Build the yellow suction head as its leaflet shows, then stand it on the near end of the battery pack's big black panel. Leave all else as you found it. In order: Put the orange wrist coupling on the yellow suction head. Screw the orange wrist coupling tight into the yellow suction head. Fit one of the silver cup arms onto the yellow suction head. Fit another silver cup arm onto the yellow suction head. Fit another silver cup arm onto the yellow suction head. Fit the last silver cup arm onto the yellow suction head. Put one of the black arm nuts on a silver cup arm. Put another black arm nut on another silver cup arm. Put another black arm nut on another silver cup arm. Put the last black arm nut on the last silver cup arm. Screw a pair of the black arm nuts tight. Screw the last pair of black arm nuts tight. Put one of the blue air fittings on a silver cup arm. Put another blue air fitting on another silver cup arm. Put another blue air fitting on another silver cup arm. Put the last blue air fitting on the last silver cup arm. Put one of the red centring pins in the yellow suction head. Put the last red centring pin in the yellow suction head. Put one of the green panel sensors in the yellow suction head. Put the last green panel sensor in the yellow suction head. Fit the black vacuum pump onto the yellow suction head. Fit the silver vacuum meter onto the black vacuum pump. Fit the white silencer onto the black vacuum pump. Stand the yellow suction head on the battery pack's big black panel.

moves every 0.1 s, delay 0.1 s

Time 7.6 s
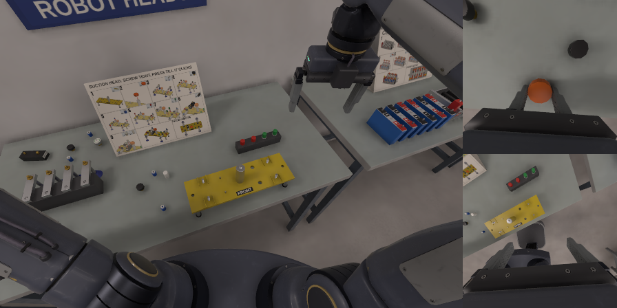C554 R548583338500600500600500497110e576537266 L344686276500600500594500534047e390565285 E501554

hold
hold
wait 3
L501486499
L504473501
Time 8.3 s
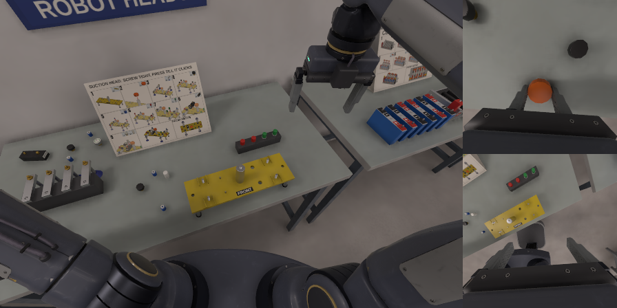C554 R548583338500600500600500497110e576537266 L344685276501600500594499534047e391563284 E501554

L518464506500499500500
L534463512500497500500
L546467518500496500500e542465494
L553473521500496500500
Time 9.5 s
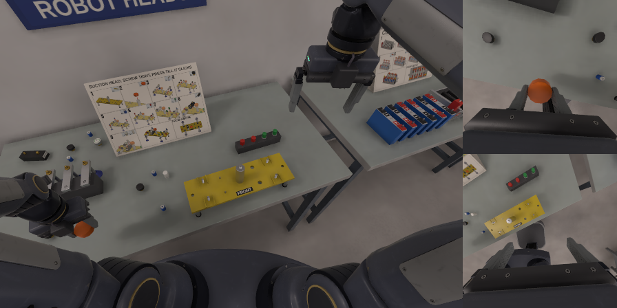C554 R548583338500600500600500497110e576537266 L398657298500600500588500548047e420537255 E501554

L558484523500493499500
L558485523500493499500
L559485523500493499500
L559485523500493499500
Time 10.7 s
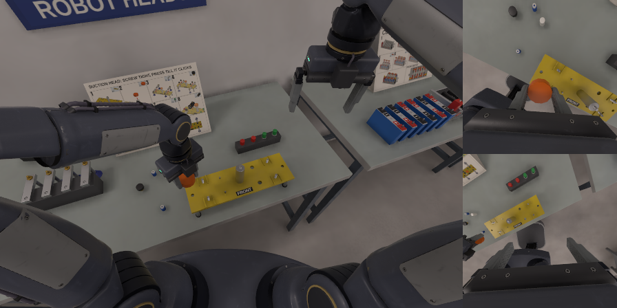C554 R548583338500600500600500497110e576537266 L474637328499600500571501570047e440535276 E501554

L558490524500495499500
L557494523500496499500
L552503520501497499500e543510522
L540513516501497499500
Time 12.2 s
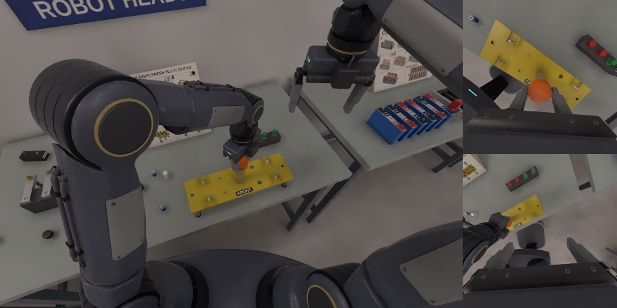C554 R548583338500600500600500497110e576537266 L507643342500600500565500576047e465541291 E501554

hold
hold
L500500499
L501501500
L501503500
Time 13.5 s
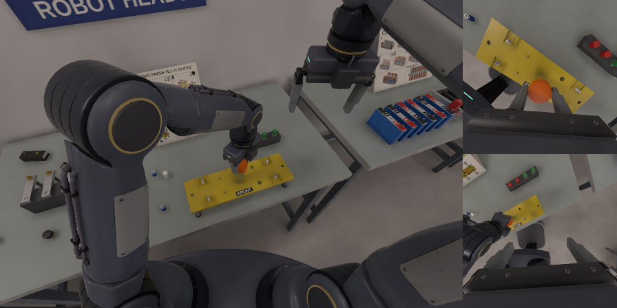C554 R548583338500600500600500497110e576537266 L507647342500600500565500576047e467543292 E501554

L500500498500522500500
L500500498500544500500
L500500498500554500500
L500500499500555500500
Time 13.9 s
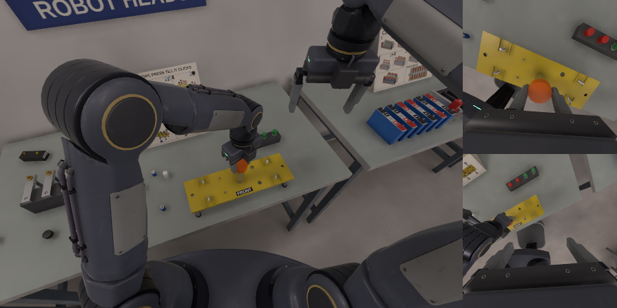C554 R548583338500600500600500497110e576537266 L507647342500600500590500545047e463543295 E501554

L500500499500555500500
L501500499500555500500
L501500499500555500500
L501500499500554500500
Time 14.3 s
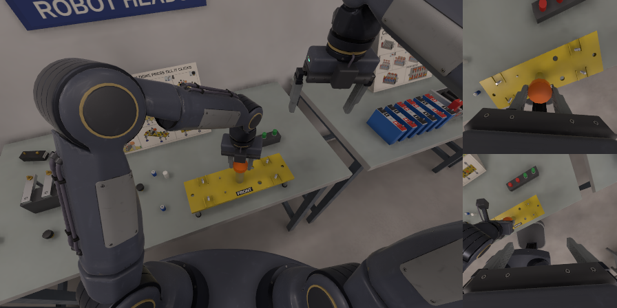C554 R548583338500600500600500497110e576537266 L507647342500600500594500467047e457545300 E501554

L501500499500556500500
L501500498500556500500
L502500498500555500500
L502500498500554500500
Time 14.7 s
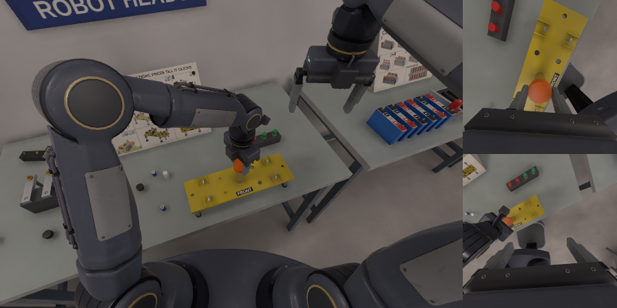C554 R548583338500600500600500497110e576537266 L507647342500600500541500409047e452548304 E501554

L502500498500554500500
L502500498500555500500
L502500498500555500500
L502500497499555500500
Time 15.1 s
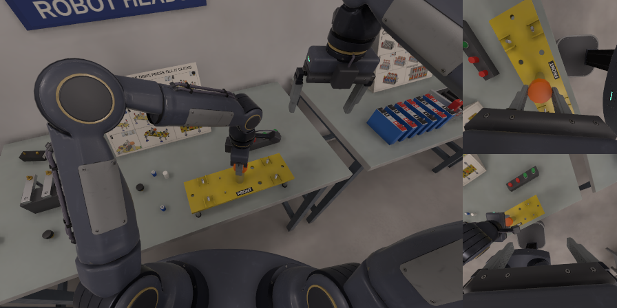C554 R548583338500600500600500497110e576537266 L507647342500600500474500404047e448550307 E501554

L502500497499555500500
L502500497499555500500
L501500497499554500500
L501500497499555500500
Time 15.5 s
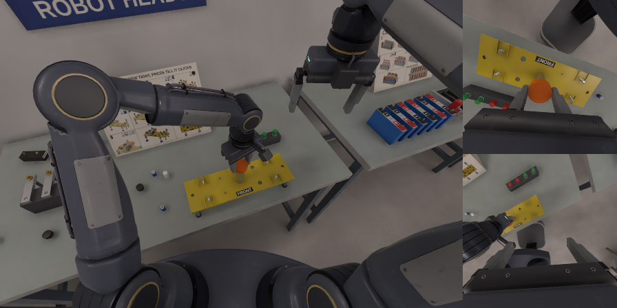C554 R548583338500600500600500497110e576537265 L507647342500600501408500461047e443555312 E501554

L501500497499555500500
L501500497499555500500
L500500497499555500500
L500500497500555500500e490517513
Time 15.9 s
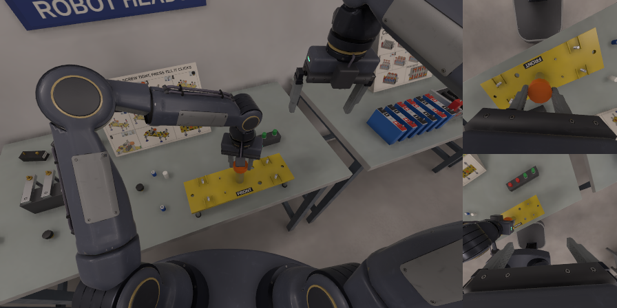C554 R548583338500600500600500497110e576537265 L507647342500600500407500538047e439560316 E501554

L500500497500553500500
L500500497499551500500e490520514
L500500498499534500500e492518512
L500500498500515500510
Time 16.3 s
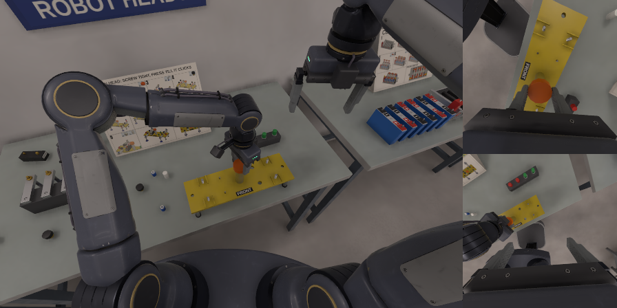C554 R548583338500600500600500497110e576537265 L507647342500600500457500590047e435567321 E501554

L500500497500503500509
hold
hold
hold
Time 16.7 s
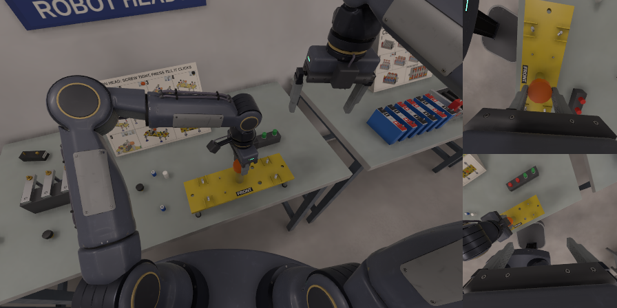C554 R548583338500600500600500497110e576537265 L507647342500600500462500593054e435567322 E501554

hold
L499500500500498500500
L499500500500481500500
L499499499500460500500
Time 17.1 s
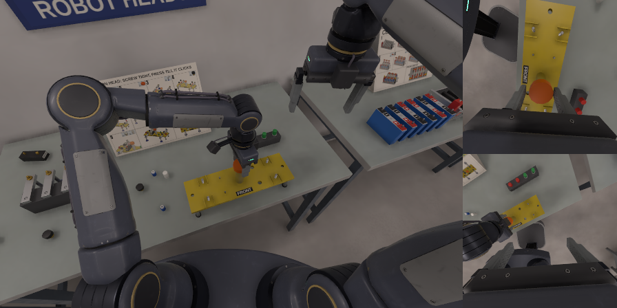C554 R548583338500600500600500497110e576537266 L507647342500600500461500592056e435567322 E501554

L500499499500448500500
L500499499500444500500e507489492
L499499499500444500500
L499499499500443500500
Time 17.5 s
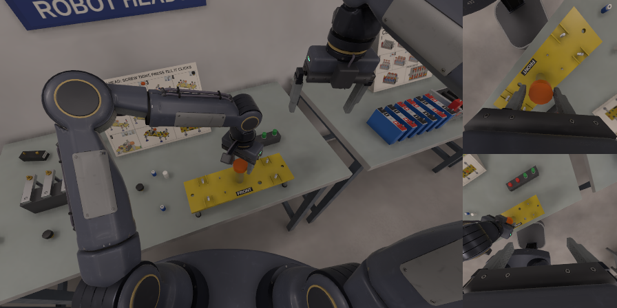C554 R548583338500600500600500497110e576537266 L507647342500600500412500547056e437562319 E501554

L500499499500445501500
L500499499500444501500
L500499499501444500500
L499500499501444500500
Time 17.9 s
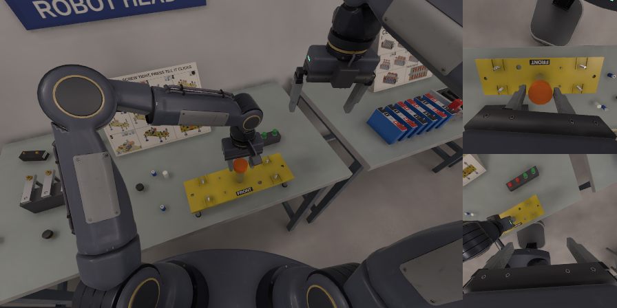C554 R548583338500600500600500497110e576537266 L507647342500600499410499457056e442556313 E501554

L499500499500445500500
L499499499500443500500
L500499499500443500500
L500499498500444500500
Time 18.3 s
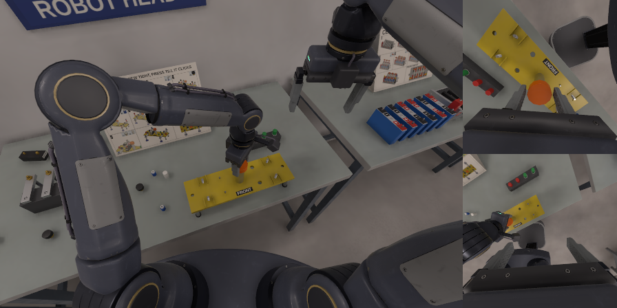C554 R548583338500600500600500497110e576537266 L507647342500600500461500408056e446552310 E501554

L500499499500445500500e509493493
L499499499500445500500
L499500499500445500500
L499500499500444500500
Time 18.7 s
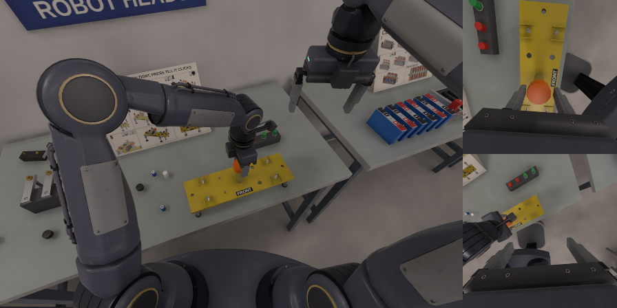C554 R548583338500600500600500497110e576537266 L507647342500600500550500414056e451548305 E501554

L500499499500445500500
L500499499500445500500
L500499499500444500500
L499499499500444500500
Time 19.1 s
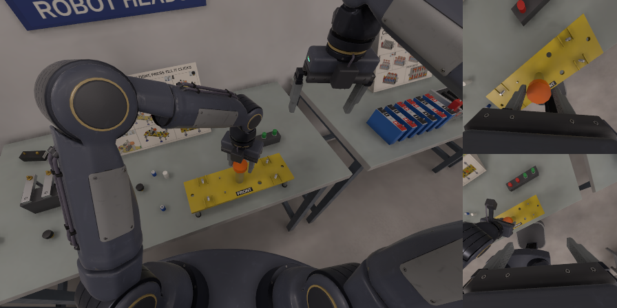C554 R548583338500600500600500497110e576537266 L507647342500600500598500479056e457545300 E501554

L499499499500444500500
L499500499500445500500
L499500499500444500500
L500499499500445500500
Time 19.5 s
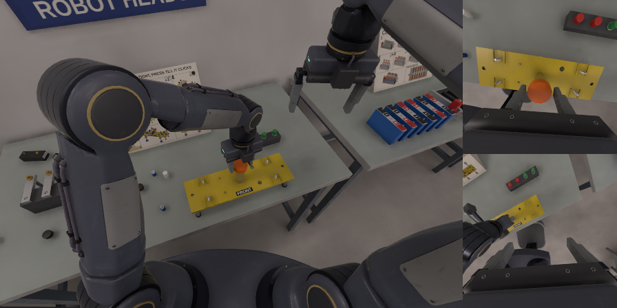C554 R548583338500600500600500497110e576537266 L507647342500600500582500557056e463543295 E501554

L500499499500443500500
L499500499501443500500
L499500499500444501500
L499499498500445500500
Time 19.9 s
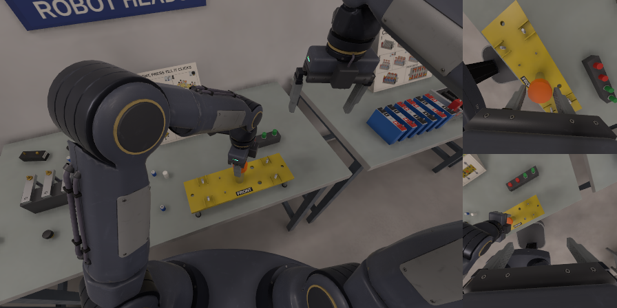C554 R548583338500600500600500497110e576537266 L507648342500600500513500599056e470542290 E501554

L500499499500444500500e515500490
L499499499500446500500
L499499499500462500500
L499500499500484500500
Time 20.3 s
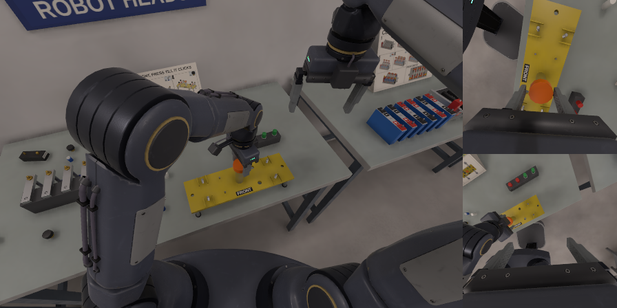C554 R548583338500600500600500497110e576537266 L507647342500600500439500580056e476543286 E501554

L499500499
L499499499501500500460
L499499499501500500460
L499499499500500500460
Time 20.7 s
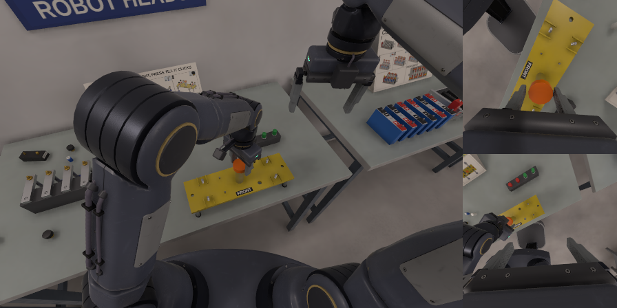C554 R548583338500600500600500497110e576537266 L507647342500600500434500575056e477543286 E501554

hold
L500500499500501500460
L501500498500501500490
L501500498500500500490
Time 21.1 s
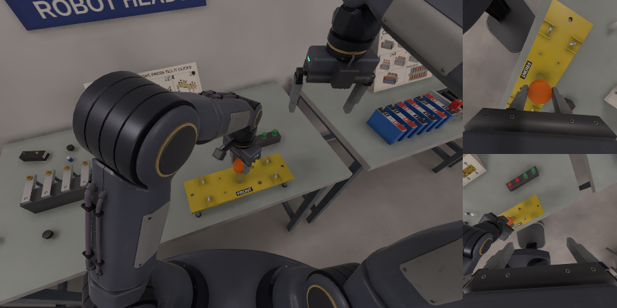C554 R548583338500600500600500497110e576537266 L507647342500600500434500575047e477543286 E501554

L501500498500500500490
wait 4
L501500498500523500500
L501500498500545500500
L501500498500555500500
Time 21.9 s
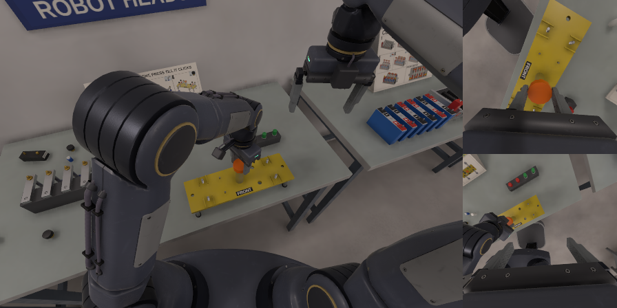C554 R548583338500600500600500497110e576537266 L507647342500600500443500582047e476543287 E501554

L501500498500556500500
L501500498500557500500
L501500498500556500500
L501500498500556500500
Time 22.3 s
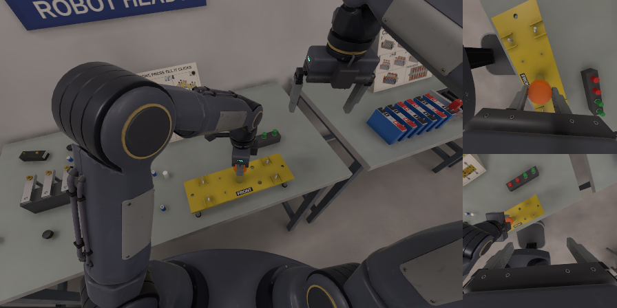C554 R548583338500600500600500497110e576537266 L507647342500600500521500598047e469543291 E501554

L501500498500557500500
L501500498499556500500
L501500498499557500500
L501500497499556500500
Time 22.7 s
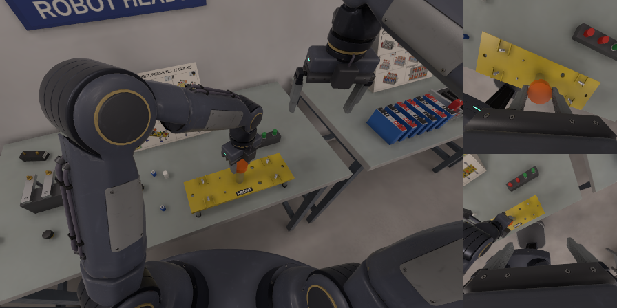C554 R548583338500600500600500497110e576537266 L507647342500600501590500544047e461544297 E501554

L501500497499557500500
L501500497499556500500
L501500497499556500500
L501500498499557500500
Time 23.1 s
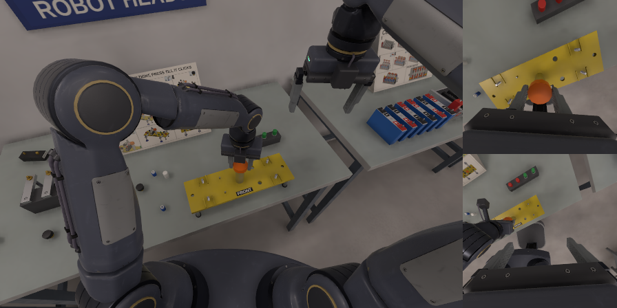C554 R548583338500600500600500497110e576537266 L507647342500600500594500465047e455546301 E501554

L501500498500557500500
L501500498500557500500e486510514
L501500498500557500500
L501500498500556500500
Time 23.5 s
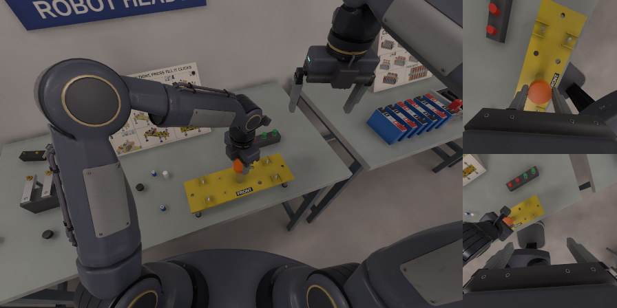C554 R548583338500600500600500497110e576537266 L507648342500600500538500407047e449550307 E501554

L501500498500556500500
L501500498500557500500
L501500498500556500500
L501500498500557500500
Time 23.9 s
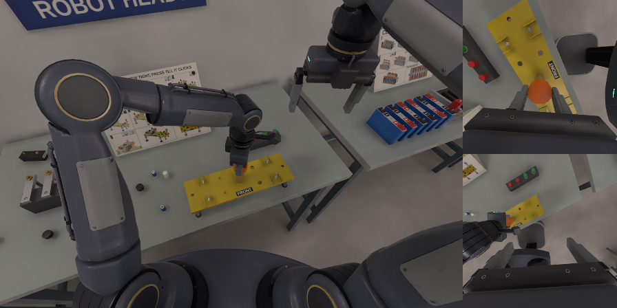C554 R548583338500600500600500497110e576537266 L507648342500600500459500409047e445553311 E501554

L501500498500557500500
L501500498500557500500
L501500498500556500500
L501500498500556500500
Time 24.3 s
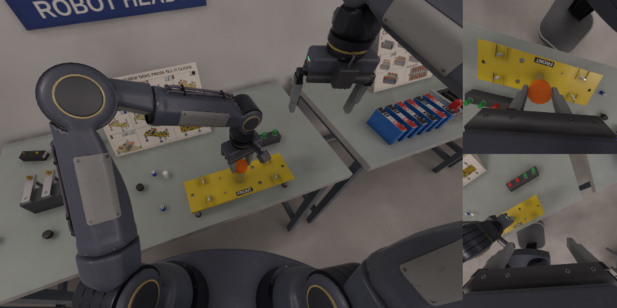C554 R548583338500600500600500497110e576537266 L507648342500600500405500467047e441558315 E501554

L501500498500557500500
L501500498500556500500e490517513
L501500498500557500500
L501500498500557500500
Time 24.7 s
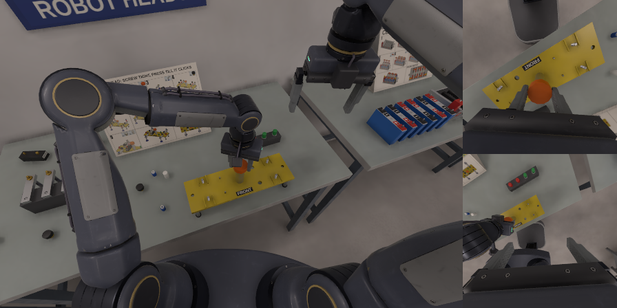C554 R548583338500600500600500497110e576537266 L507648342500600500412500547047e436564320 E501554

L501500498500552500500
L501500498500534500500
L501500498500513500510
L501500498500503500509
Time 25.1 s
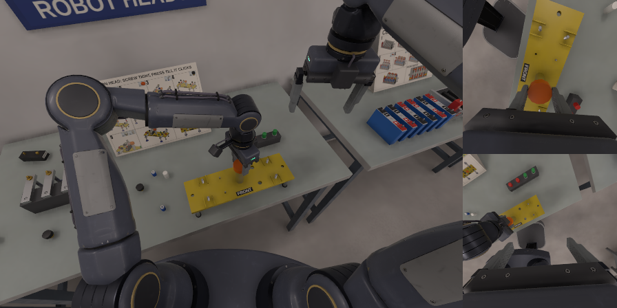C554 R548583338500600500600500497110e576537265 L507648342500600500453500588047e435567322 E501554

hold
hold
hold
L499499499
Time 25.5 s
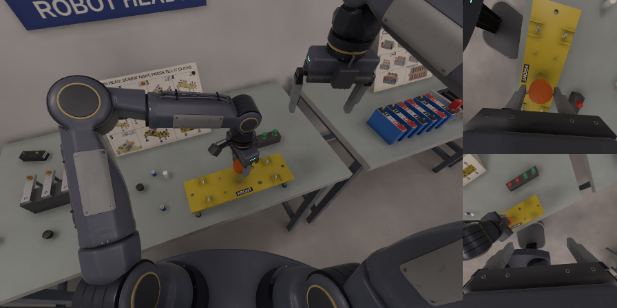C554 R548583338500600500600500497110e576537266 L507648342500600500454500589056e435567322 E501554

L499499499500496500500
L499499499500477500500
L500499499500456500500
L500499499500446500500
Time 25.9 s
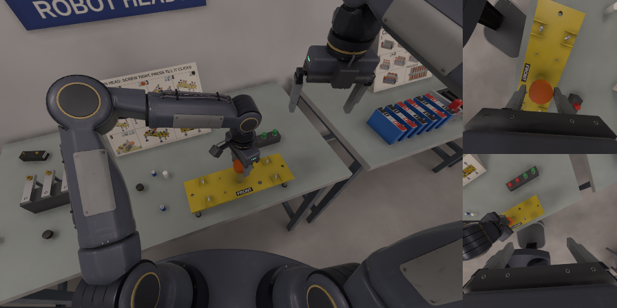C554 R548583338500600500600500497110e576537266 L507648342500600500435500576056e436565320 E501554

L500499499500443500500
L500499499500444500500
L499499499500444500500e508490492
L499500499500444500500
